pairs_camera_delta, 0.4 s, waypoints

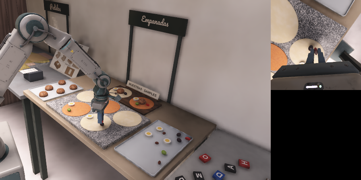R -176 153 1059, -9 91 42, -19 39 -90, 12. Base. Camera 1489, 9 -90 -42

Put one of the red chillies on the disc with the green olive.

position x=-96 y=-51 z=+91 rotation rx=-2.1 ry=+19.4 rz=+8.8 grip=-2 | base forward=+0 left=+0 turn_left=+0.0
